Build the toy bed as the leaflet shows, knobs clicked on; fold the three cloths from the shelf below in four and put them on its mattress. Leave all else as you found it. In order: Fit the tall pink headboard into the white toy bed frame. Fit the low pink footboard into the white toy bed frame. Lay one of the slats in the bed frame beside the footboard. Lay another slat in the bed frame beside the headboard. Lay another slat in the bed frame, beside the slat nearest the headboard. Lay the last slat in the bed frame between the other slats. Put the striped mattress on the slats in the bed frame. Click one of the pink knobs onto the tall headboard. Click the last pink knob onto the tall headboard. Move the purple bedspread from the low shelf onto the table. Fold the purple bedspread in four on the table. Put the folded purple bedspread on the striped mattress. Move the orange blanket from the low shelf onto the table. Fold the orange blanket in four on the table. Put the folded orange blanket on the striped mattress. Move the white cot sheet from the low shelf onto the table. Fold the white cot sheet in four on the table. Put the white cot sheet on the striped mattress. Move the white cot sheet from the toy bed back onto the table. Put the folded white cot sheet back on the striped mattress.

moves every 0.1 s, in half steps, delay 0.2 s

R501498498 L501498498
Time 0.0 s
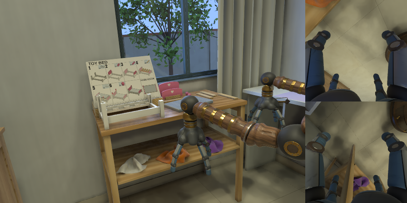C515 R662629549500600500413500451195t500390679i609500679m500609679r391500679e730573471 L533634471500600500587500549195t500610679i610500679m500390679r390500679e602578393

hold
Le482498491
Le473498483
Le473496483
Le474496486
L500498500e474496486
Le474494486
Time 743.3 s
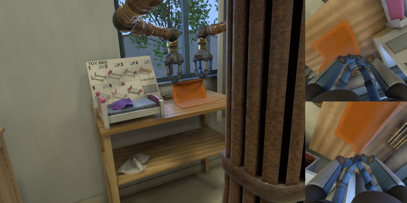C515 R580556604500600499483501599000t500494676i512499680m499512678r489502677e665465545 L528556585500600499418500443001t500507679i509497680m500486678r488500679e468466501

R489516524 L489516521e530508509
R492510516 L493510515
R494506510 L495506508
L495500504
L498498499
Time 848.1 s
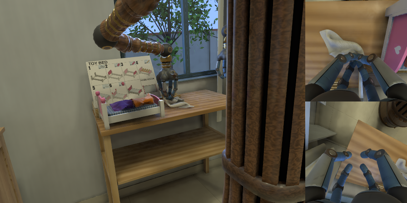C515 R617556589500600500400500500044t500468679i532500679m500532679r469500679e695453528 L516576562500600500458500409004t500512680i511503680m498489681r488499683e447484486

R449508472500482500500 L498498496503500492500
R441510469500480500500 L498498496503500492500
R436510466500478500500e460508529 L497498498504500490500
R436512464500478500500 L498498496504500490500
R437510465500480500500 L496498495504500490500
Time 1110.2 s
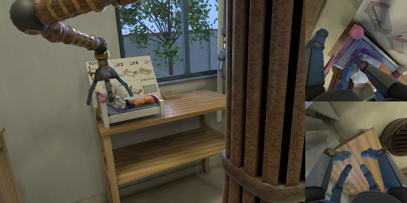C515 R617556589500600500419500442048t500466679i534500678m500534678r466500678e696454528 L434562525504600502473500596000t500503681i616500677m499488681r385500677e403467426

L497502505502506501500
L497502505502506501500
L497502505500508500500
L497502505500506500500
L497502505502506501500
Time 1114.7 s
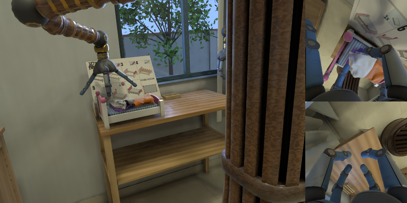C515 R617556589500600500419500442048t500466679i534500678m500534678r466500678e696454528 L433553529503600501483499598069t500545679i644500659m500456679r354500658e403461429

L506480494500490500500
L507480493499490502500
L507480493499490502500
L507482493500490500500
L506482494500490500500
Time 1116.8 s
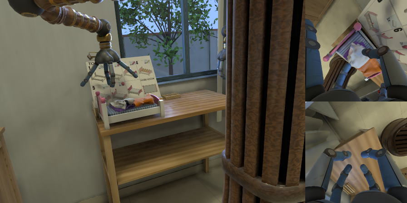C515 R617556589500600500419500442048t500466679i534500678m500534678r466500678e696454528 L437541525500600500460500592052t500536679i643500660m500463680r354500658e402454428

L502510489501508498500m500503501
L502510489501510498500t500497501m500503501
L502512489501510498500t500496498i499500500m500507497r502500501
L504512490501508498500t500499500i501500499m500502500r500500499e499508497
L504510490501508498500i501500499r497500498e500502500
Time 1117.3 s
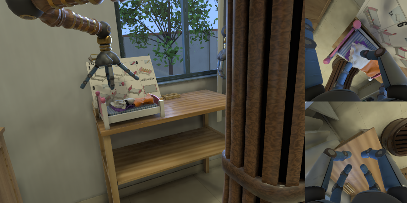C515 R617556589500600500419500442048t500466679i534500678m500534678r466500678e696454528 L438545523501600501468500595041t500530679i645500658m500469679r354500658e402456426

L503510492501510498500t500501501r497500497
L502512489501510498500r496500497
L502512489501508498500
L504512490501508498500
L504512490501508498500
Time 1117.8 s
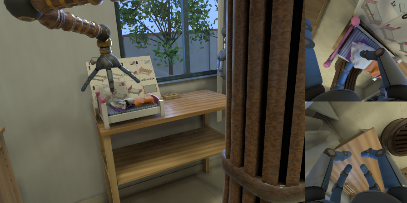C515 R617556590500600500419500442048t500466679i534500678m500534678r466500678e696454528 L439548521503600501477500597038t500529679i646500657m500471679r355500658e401457424

L504512490501510498500
L503512492503510499500
L503514492503508499500
L501516491500506500500
L502518494500504500500
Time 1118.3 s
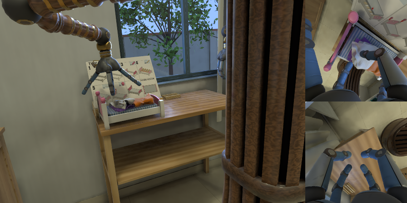C515 R617556589500600500419500442048t500466679i534500678m500534678r466500678e696454528 L439552520505600502484499599038t500529679i646500657m500471679r355500658e401460422

L502522497
L500524496
L500524496
L502524497e504512509
L502524497e504512509
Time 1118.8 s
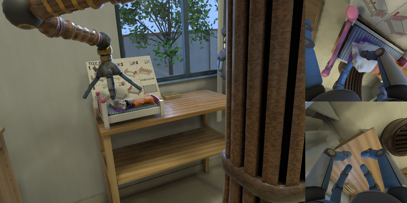C515 R617556590500600500419500442048t500466679i534500678m500534678r466500678e696454528 L440558518505600502488499599038t500529679i646500657m500471679r355500658e401464421

L499522497500500500500e504512509
L499518497
L501512498
L501508498
L499504497
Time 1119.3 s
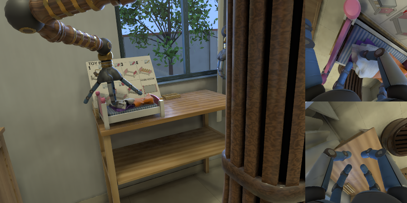C515 R617556589500600500419500442048t500466679i534500678m500534678r466500678e696454528 L440564518505600502488499599038t500529679i646500657m500471679r355500658e402467422

hold
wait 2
L501498498
Lt500495500m500505500
hold
Lt500495500m500506500
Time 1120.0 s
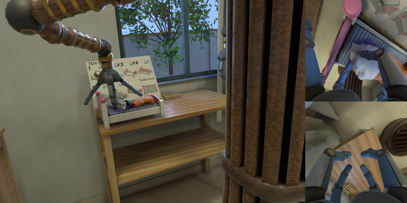C515 R617556589500600500419500442048t500466679i534500678m500534678r466500678e696454528 L440566518505600502488499599038t500529679i646500657m500471679r355500658e402468422

Lt500495500m500506500
Lt500495500m500506500
Lt500495500m500506500
Lt500495500m500506499
Lt500495500m500506499
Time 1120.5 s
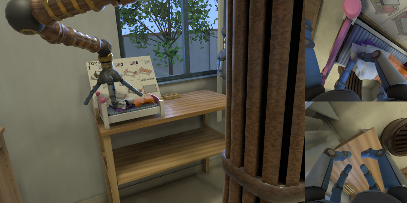C515 R617556589500600500419500442048t500466679i534500678m500534678r466500678e696454528 L440566518505600502488499599022t500521679i646500657m500479679r355500658e402468422

Lt500495500m500506500
Lt500495500m500505500
Lt500495500m500506500
Lt500494500m500506500
Lt500494499m500507501
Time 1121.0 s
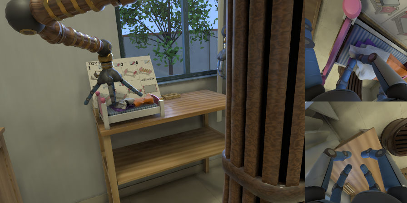C515 R617556589500600500419500442048t500466679i534500678m500534678r466500678e696454528 L440566518505600502488499599004t500512679i646500657m500488679r355500658e402468422

Lt500493500m500508500
Lt500492499m500509498
Lt500493496i499500502m500512495r501500500
Lt500489493i495500504m500519491r504500503
Lt500488492i492500506m500520490r508500506
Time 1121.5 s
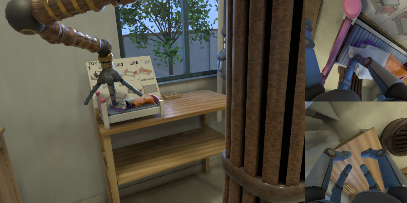C515 R617556589500600500419500442048t500466679i534500678m500534678r466500678e696454528 L440566518505600502488499599000t500509682i646500657m500490684r355500658e402468422

Li492500506r507500505
Li492500506r505500503
Li492500505r501500501
Li492500505r499500499
Li492500505
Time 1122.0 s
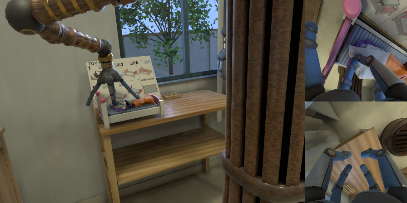C515 R617556589500600500419500442048t500466679i534500678m500534678r466500678e696454528 L440566518505600502488499599000t500511682i635500666m500492683r372500672e402468422

Li493500504
Li493500504r504500502
Li494500504r506500503
Li495500503r506500503
Li494500503r506500503
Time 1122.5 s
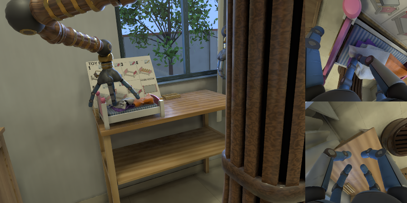C515 R617556589500600500419500442048t500466679i534500678m500534678r466500678e696454528 L440566518505600502488499599000t500511682i623500673m500492683r373500672e402468422

Li494500503r506500503
L499496497r505500502
Lr504500502
L501498498r503500501
hold
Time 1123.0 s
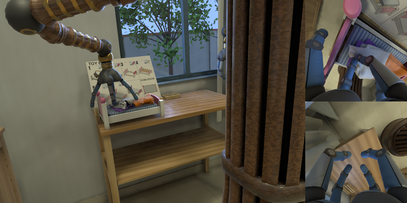C515 R617556589500600500419500442048t500466679i534500678m500534678r466500678e696454528 L440565518505600502488499599000t500511682i616500677m500492683r382500676e402467422

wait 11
L499496497t500483491i501500500m500521489
L501494498t500483490m500522488
L501490498m500523488
L501488498t500482490i499500500
L501484498
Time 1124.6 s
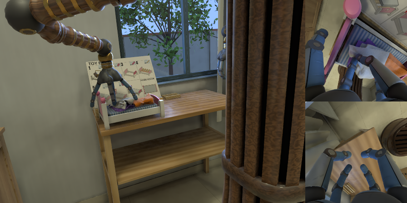C515 R617556589500600500419500442048t500466679i534500678m500534678r466500678e696454528 L440565518505600502488499599000t500511682i616500677m500493683r385500677e402467422

L501482498
L501480498
L501480498
L501480498
L501480498
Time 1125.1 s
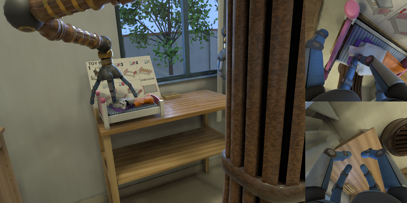C515 R617556589500600500419500442048t500466679i534500678m500534678r466500678e696454528 L440561518505600502488498599000t500512682i615500677m500493682r385500677e401465421

L501482498
L501482498
L501480498
L501480498
L501482498e500484507
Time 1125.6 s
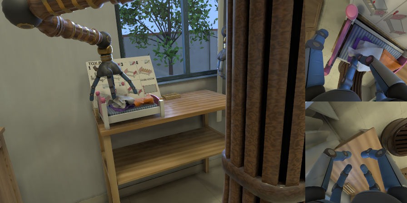C515 R617556589500600500419500442048t500466679i534500678m500534678r466500678e696454528 L440556518505600502488499599000t500512682i615500677m500493682r385500677e401463421

L501482498e500484507
L503482499e502496508
L501486498e501498506
L501490498
L501492498
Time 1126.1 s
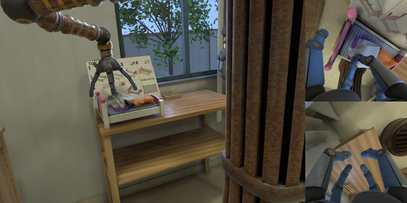C515 R617556589500600500419500442048t500466679i534500678m500534678r466500678e696454528 L441551518505600502488498599000t500512682i615500677m500493682r385500677e401459421

hold
hold
hold
L501494498
L501490498500498500500
L503484499
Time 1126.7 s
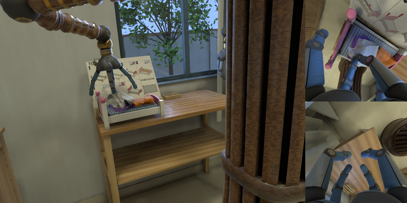C515 R617556589500600500419500442048t500466679i534500678m500534678r466500678e696454528 L441549518505600502488499599000t500512682i615500677m500493682r385500677e401458421

L504480500499496502500
L506474502499496502500
L506470502499496502500
L506468502499494502500
L506468502499494502500
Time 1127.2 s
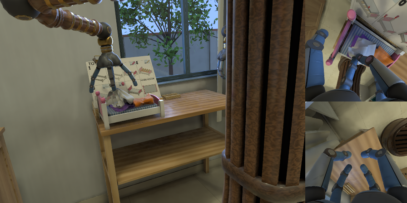C515 R617556589500600500419500442048t500466679i534500678m500534678r466500678e696454528 L442545519504600502486499599000t500512682i615500677m500493682r385500677e401456422

L507468500499494502500e502476511
L507468500499494502500
L506468502499496502500
L506470502499496502500
L504470500499494502500
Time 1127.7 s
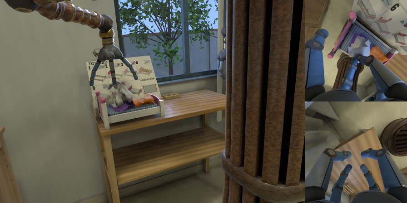C515 R617556589500600500419500442048t500466679i534500678m500534678r466500678e696454528 L444536520502600501480499598000t500512682i615500677m500493682r385500677e401450424

L504468500499494502500
L506468502499494502500
L506468502499494502500
L504468500500494500500e505476510
L503468499500494500500e505476508
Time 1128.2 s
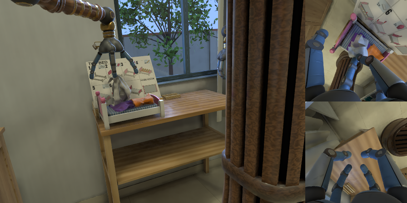C515 R617556589500600500419500442048t500466679i534500678m500534678r466500678e696454528 L445528521500600500475500597000t500512682i615500677m500493682r385500677e402445426

L503468499500492500500
L503468499500492500500
L503468499500492500500
L503468499500492500500
L503468499500492500500
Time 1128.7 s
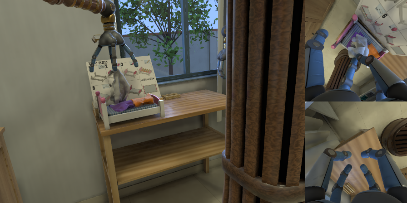C515 R617556589500600500419500442048t500466679i534500678m500534678r466500678e696454528 L446520521500600500469500595000t500512682i615500677m500493682r385500677e403440426

L503468499500492500500
L503468499500492500500e505482508
L503470499500492500500e504480505
L503470499500492500500e505484508
L503468499498492499500e505486508
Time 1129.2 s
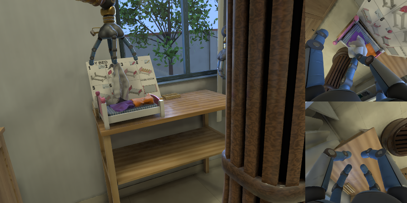C515 R617556589500600500419500442048t500466679i534500678m500534678r466500678e696454528 L447511522500600500461500592000t500512682i615500677m500493682r385500677e403435426

L503466499498492499500e504484505
L501468498500492500500e506482506
L501468498500492500500
L503468499500492500500
L503468499500492500500
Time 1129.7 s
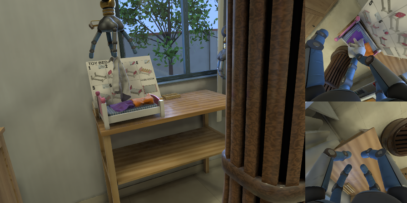C515 R617556590500600500419500442048t500466679i534500678m500534678r466500678e696454528 L448502522500600500454500589000t500512682i615500677m500493682r385500677e405430427

L503468499500492500500
L503468499500492500500
L503470499500492500500
L504474498500494500500e506484506
L501478498500496500500e506484506
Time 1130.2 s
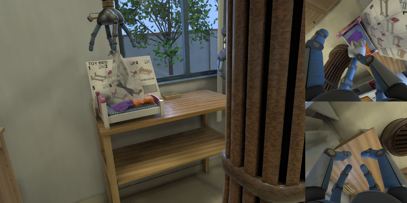C515 R617556590500600500419500442048t500466679i534500678m500534678r466500678e696454528 L448494523500600500447500585000t500512682i615500677m500493682r385500677e406425427

L501482498500496500500
L501486498
hold
hold
hold
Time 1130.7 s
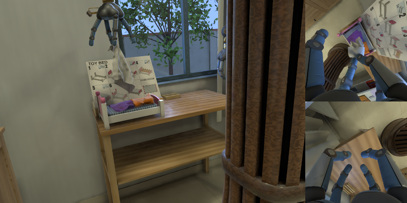C515 R617556589500600500419500442048t500466679i534500678m500534678r466500678e696454528 L449488523500600500444500583000t500512682i615500677m500493682r385500677e407422427

hold
hold
hold
hold
hold
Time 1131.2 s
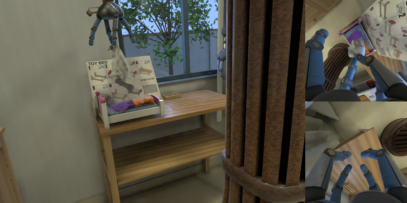C515 R617556589500600500419500442048t500466679i534500678m500534678r466500678e696454528 L449488523500600500444500583000t500512682i615500677m500493682r385500677e407422427

hold
hold
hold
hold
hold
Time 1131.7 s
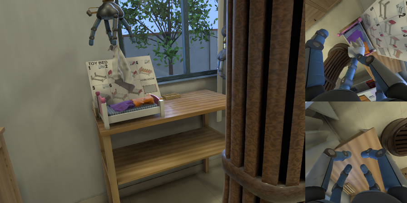C515 R617556590500600500419500442048t500466679i534500678m500534678r466500678e696454528 L449488523500600500444500583000t500512682i615500677m500493682r385500677e407422427

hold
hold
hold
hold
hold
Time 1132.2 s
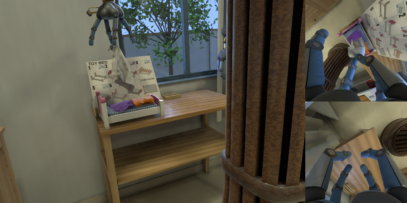C515 R617556590500600500419500442048t500466679i534500678m500534678r466500678e696454528 L449488523500600500444500583000t500512682i615500677m500493682r385500677e407422427

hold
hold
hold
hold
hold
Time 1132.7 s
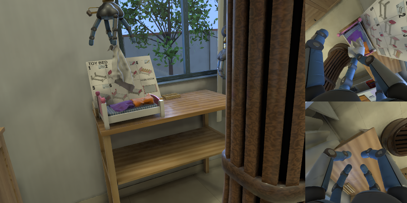C515 R617556589500600500419500442048t500466679i534500678m500534678r466500678e696454528 L449488523500600500444500583000t500512682i615500677m500493682r385500677e407422427

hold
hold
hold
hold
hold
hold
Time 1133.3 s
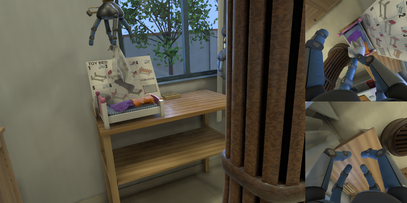C515 R617556590500600500419500442048t500466679i534500678m500534678r466500678e696454528 L449488523500600500444500583000t500512682i615500677m500493682r385500677e407422427

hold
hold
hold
Rt500498500i501500500m500501500r499500500 L501498498500498500500
R499496494503498499500t500493500i507500500m500507500r493500500 L506498499
R496494491504496500500t500488500i512500500m500513500r488500500 L511498502500496500500
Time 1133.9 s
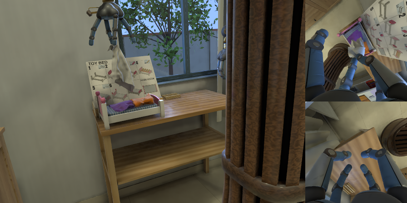C515 R617556590500600500419500442048t500466679i534500678m500534678r466500678e696454528 L449488523500600500444500583000t500512682i615500677m500493682r385500677e407422427

R496492488507494500500t500487500i514500501m500514501r486500501 L517496506500492500500
R495490485511492502500 L522496510500490500500
R493488481513490501500r495500500 L530496512500490500500e512490526
R491486477515488502500m500502500 L535496515503488499500
R491486477515488502500 L537494516503486499500
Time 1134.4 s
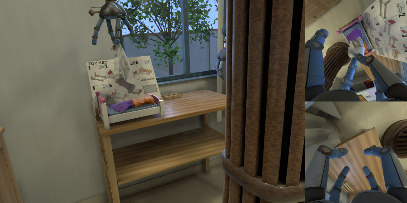C515 R616555588500600505421503439074t500453679i546500679m500547679r454500679e698452526 L452488524500600500440500580000t500512682i615500677m500493682r385500677e408421430

R491486477516488501500 L535494515500486500500
R489486476516486501500 L537494516500486500500
R491486477515486502500 L535496515500486500500e518490535
R491486477515488502500 L535496515500486500500e519488533
R492486476516488501500 L538494515501486498500e520492536
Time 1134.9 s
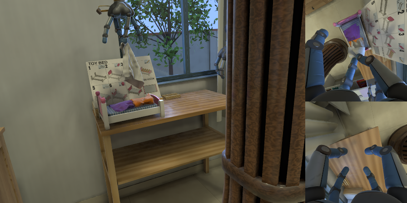C515 R614552583497598520430512430079t500451679i549500679m500550679r451500679e703450521 L462487530500600500429500571000t500512682i615500677m500493682r385500677e412418438

R492486476516488501500 L537494516501486498500e520494536
R489486476515488502500 L535496515500486500500e518498535
R491488477517488504500 L535496515500488500500e514514537
R491488477518488502500 L535496515503488499500e510530540
R491486477516488501500 L535496515503486499500e513524539
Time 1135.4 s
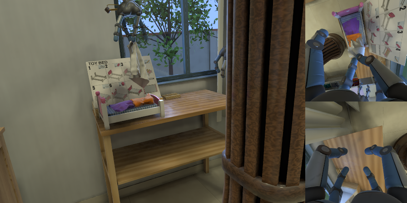C515 R611548577492594534438522425079t500451679i549500679m500550679r451500679e708449515 L473486535500600500420500560000t500512682i615500677m500493682r385500677e417415447

R489486476515486502500 L535496515500486500500
R489486476515486502500 L535496515500486500500
R491488477516488501500 L535496515500486500500
R488488478516488501500 L535498515500486500500
R488488478517488504500 L534500517501488498500e526494533
